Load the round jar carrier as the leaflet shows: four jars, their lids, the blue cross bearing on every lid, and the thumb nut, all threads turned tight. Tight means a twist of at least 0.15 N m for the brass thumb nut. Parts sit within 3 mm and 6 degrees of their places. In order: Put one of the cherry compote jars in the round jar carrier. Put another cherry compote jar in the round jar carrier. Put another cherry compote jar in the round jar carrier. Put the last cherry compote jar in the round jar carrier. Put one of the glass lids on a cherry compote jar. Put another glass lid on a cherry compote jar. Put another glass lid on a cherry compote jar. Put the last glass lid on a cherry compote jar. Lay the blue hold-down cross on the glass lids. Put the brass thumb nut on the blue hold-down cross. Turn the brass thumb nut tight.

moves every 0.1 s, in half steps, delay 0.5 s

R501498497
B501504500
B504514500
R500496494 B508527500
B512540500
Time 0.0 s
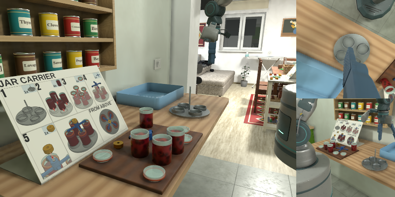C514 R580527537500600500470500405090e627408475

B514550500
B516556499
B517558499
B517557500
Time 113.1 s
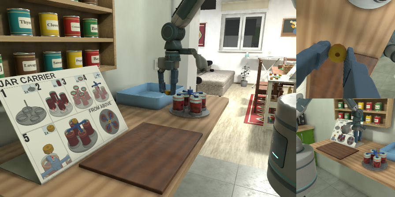C514 R526555486500600499588500453031e575424440

R562468579502474499500
R561468579502474500500
R558472576502476500500
R544488554502482500500
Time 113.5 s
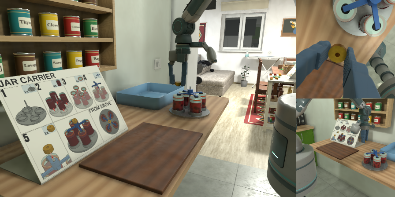C514 R539548504500600499596500472031e584423446

R526506531502490500500
R510508510
hold
hold
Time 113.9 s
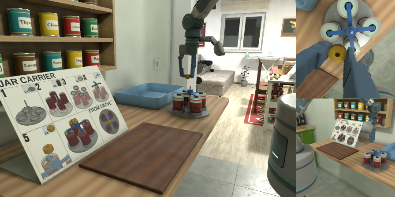C514 R552542522500600500600500492031e591424453

hold
hold
hold
R500496496
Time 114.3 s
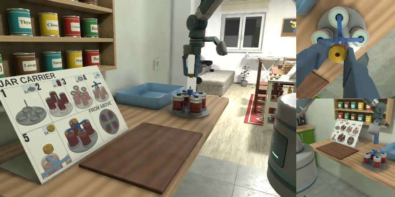C514 R557543529500600500600500499031e594426457

hold
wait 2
R502510496
R502526496
R500534498
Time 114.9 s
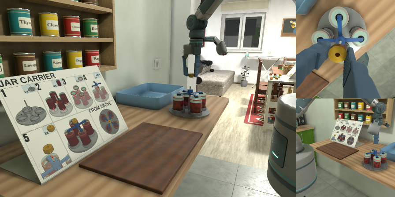C514 R557543528500600500600500499031e594426457

R500534498
R502528498
R502522496
R502516496
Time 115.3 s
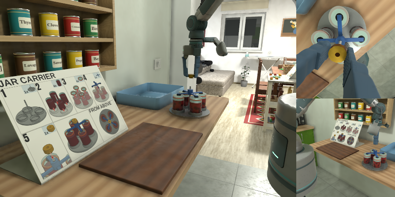C514 R557545528500600500600500499031e594427457

R502512496
hold
hold
hold
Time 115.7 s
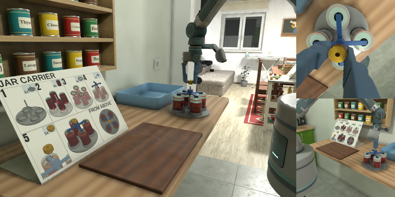C514 R557552528500600500600500499031e592430460

R502498498
R502504498
R500506498
R500506498
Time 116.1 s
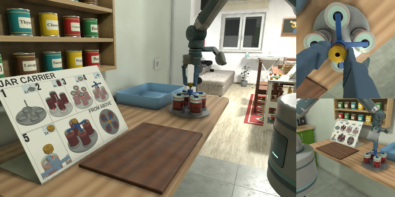C514 R557555528500600500600500499031e592431461

R502506498
R502506496
R502506496
R502496498
hold
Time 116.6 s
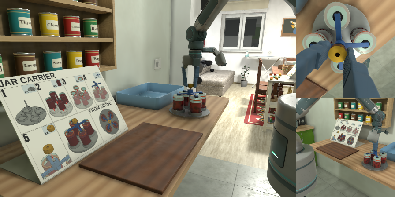C514 R557556528500600500600500499031e591432462

hold
hold
hold
hold
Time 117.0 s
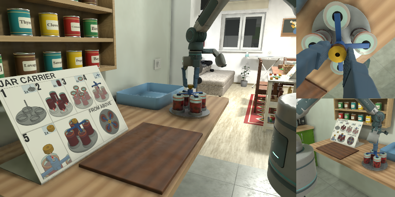C514 R557557528500600501600500498031e591433462

R500496494500522500500
R500496490500550500500
R497496486500580500500
R495496485500600500500
R492496484500608500500
R489496486500612500500
R487496490499612501500
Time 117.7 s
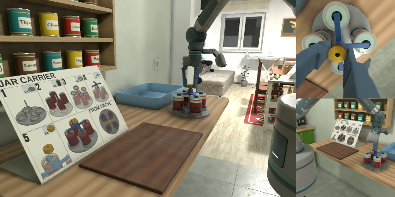C514 R557557528500600500600500492031e591433462

R486496493499612502500
R484496496501612503500
R486496498502612502500
R486496503500612502500
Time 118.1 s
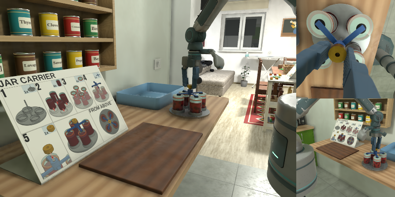C514 R555557526500600501572500430031e590432461

R487496506501612502500
R490496507503612501500
R492496509503612500500
R494496511502612501500
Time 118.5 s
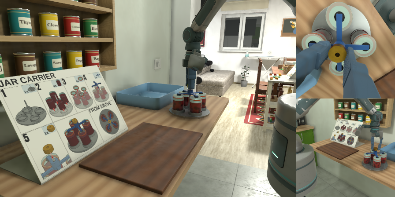C514 R552557525501600500495500400031e589432460

R498496513502612501500
R501496513502612499500
R504496512502612498500
R508496511502612500500
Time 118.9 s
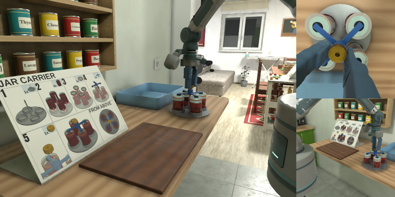C514 R549557527500600500416500446031e587434462

R510496509502612499500
R512496507502612499500
R514496505501612499500
R516496501501612498500
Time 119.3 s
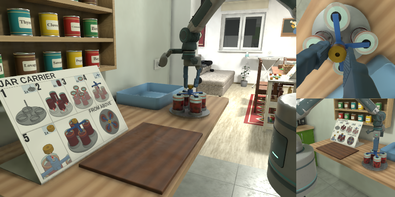C514 R549557530500600499401500517031e587436463

R516496497501612498500
R515496494500612498500
R515496493500608498500
R512496490499588498500
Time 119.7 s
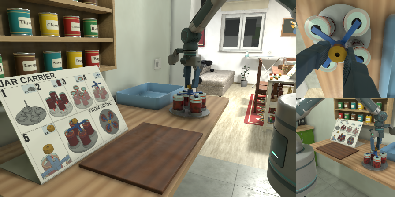C514 R551557532499600500447500585031e588437464

R509498491499564498512
R505498494499534498500
hold
R501498496499500499500
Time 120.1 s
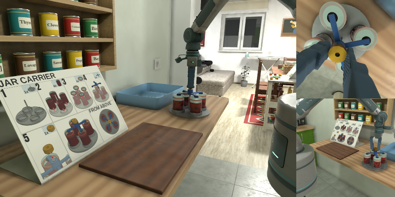C514 R554557532499600500529500596031e590435464

R500496497499496499500
R500496503500476500500
R499496507500452500500
R494498508500422500500
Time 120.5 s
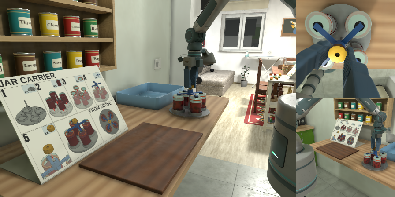C514 R556557531499600501571500570037e591434464

R487498506500400500500
R483498501501390502500
R483498496500388502500
R484498492500388502500
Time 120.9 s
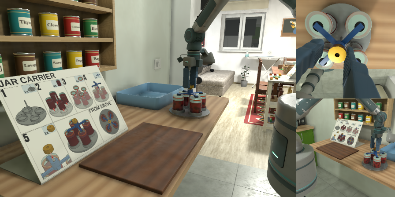C514 R555557532500600500566500575043e590435464

R484498489500388500500
R486498486500388500500
R488496482499388502500
R494496481499388501500
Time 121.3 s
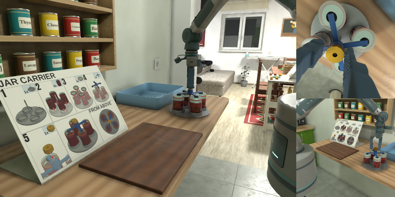C514 R553557534500600500503500600043e589437465

R498496480501388502500
R501498478501388502500
R503496477498388500500
R508496479498388500500
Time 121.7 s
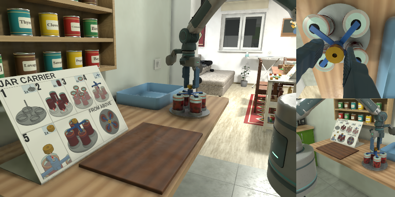C514 R549558532501600500427500569043e587437464

R510496482500388500500
R514498483500388500500
R518498486500388500500
R520496490497388500500
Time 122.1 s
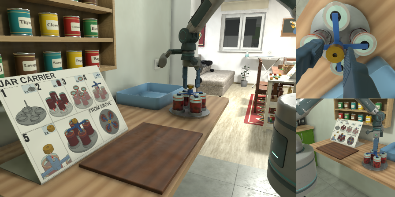C514 R548558528500600501400500491043e587435462

R520496496497388499500
R520498498500388500500
R520498502500388500500
R519496506500388500500
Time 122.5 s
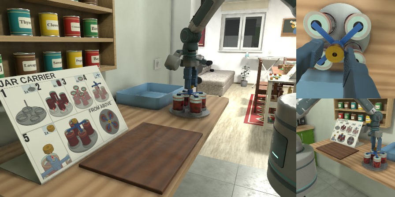C514 R550558525500600501441501419043e588433460

R516496509500388500500
R513498512500388500500
R509498513500392500500
R504498511500412500500
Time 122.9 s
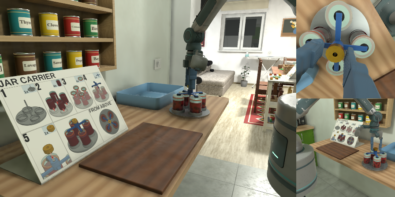C514 R554558524500600500521500402043e590431460

R498496507502436499476
R496496503502466500500
hold
hold
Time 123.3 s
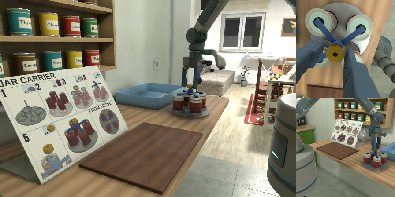C514 R557558526500600500587500451043e591432462

hold
hold
R502496494500524500500
R500496490500550500500
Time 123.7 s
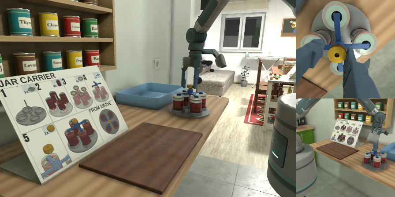C514 R557558529500600500600500499035e591433463

R499496488500578500500
R495496485500600500500
R493496486500610500500
R490498488500612500500
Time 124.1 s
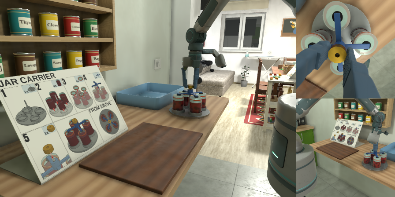C514 R557558528500600500600500497031e591433463

R489498489500612500500
R488498492502612501500
R487498495502612501500
R488498498500612502500
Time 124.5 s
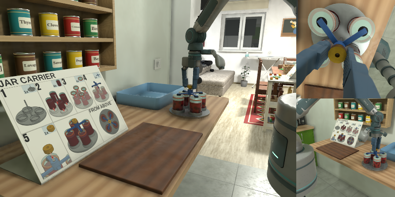C514 R556558526500600500579500438031e591432462

R488498501500612502500
R489498505502612501500
R492498506503612501500
R493498508503612500500
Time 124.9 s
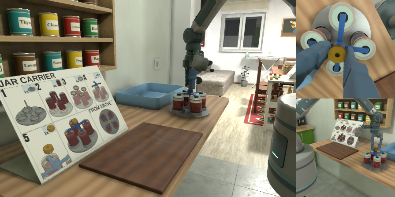C514 R552558525501600500495500400031e589432461

R497498510502612501500
R499498511502612501500
R501498511502612499500
R506498510502614500500
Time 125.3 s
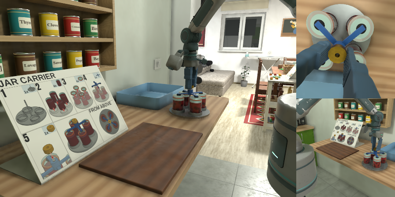C514 R550558526500600500429500429031e588434461

R508498509502614500500
R510498509502612499500
R513498505502612499500
R514498503501612499500
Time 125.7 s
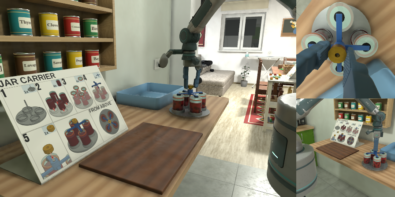C514 R549558529500600500400500506031e587436463

R516498501501612498500
R516498497501612498500
R515498494500612498500
R515498493500608498500
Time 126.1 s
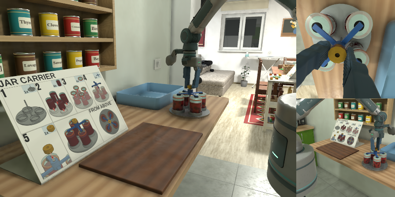C514 R550558532499600500439500579031e588437464

R512498490499588498500
R507498492499564498512
R505496494499534498500
hold
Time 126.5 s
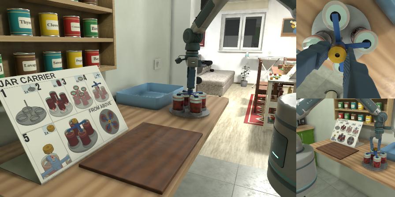C514 R554558532499600500518500598031e590436465

hold
R500498497500496500500
R500498503500476500500
R499496507500452500500
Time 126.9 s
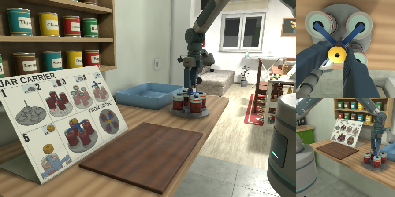C514 R556558531499600500570500571031e591435464

R494496508500422500500
R489498505500400500500
R483498501500390500500
R483498496500388500500
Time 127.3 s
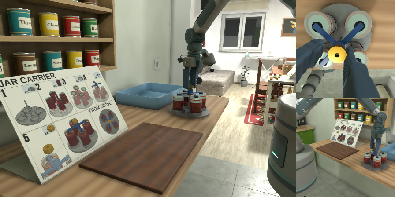C514 R556558531500600500569500572043e591435464

R484496492500388502500
R484496489500388502500
R486496486499388502500
R490498483499388502500
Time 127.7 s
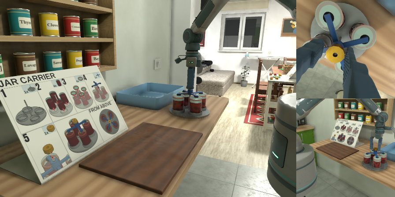C514 R553558533500600500514500599043e590437465

R494498481501388501500
R495496480501388502500
R499496479498388501500
R504496479498388500500
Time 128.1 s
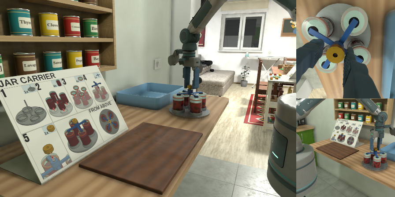C514 R549558532500600500435500576043e587438465

R508498479500388500500
R512496481500388500500
R514496483500388500500
R518498486497388500500
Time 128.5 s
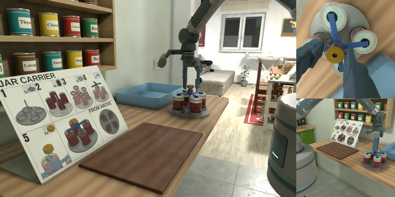C514 R548558529500600501400500501043e587436463

R520498490497388500500
R520496496500388500500
R520496498500388500500
R520498500500388500500
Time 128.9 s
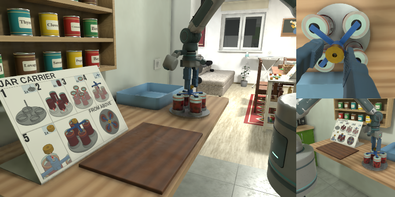C514 R549558525500600501433501426043e587434461

R519498506500388500500
R516496509500388500500
R513496512500388500500
R509498513500392500500
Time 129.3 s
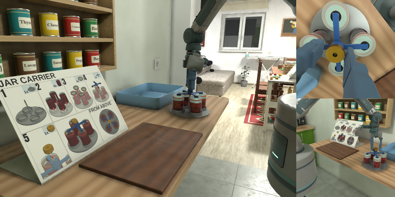C514 R553558524500600500511500401043e589432460

R504498511502412499500
R496498508502436499476
R496496503502466500500
hold
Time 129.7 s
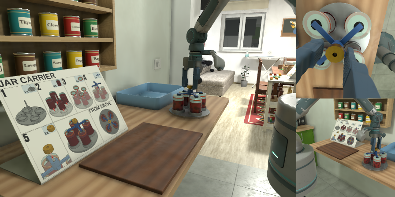C514 R557558526499600500582500442043e591432461

R502496498500500500500
hold
hold
R502496494500524500500
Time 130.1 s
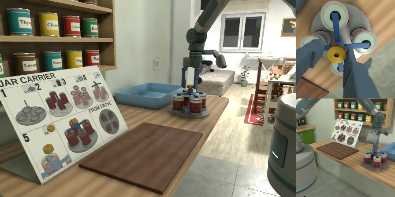C514 R557558528500600500600500499031e591433463

R500496490500552500500
R499496488500580500500
R497496484500600500500
R494496485500610500500
R491496486500612500500
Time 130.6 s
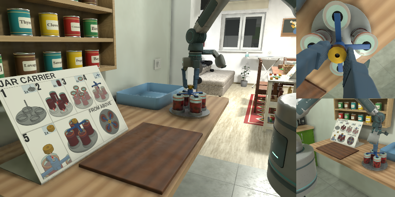C514 R557558528500600500600500498031e591433463

R490496490500612500500
R488496492500612500500
R489496496500612500500
R488496498502612502500
